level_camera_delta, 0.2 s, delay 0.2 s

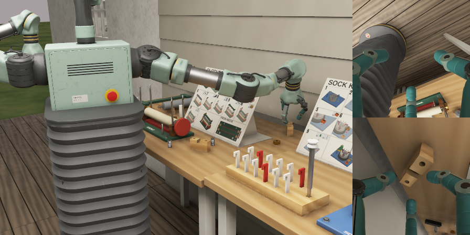R 483 486 1616, 8 94 33, -98 0 21, 54, tips 0 -35 147, 30 17 147, -31 18 147. L -615 285 1645, 0 100 0, -52 0 85, 78, tips 0 47 147, 41 -23 147, -41 -24 147. Base. Camera 566, -1 28 96, 100 3 0

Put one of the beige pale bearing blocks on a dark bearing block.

R494529504500500500499t500500500i500500500m500500500 L500500500500500500499t500500500i501500500m500500500 B500500500
